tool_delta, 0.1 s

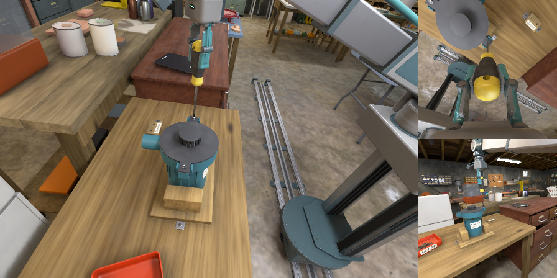R -3 202 496, -1 100 0, -57 0 82, 34. Base. Camera 607, 8 69 72, 99 -11 0

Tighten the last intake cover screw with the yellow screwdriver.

R501500498500499537466
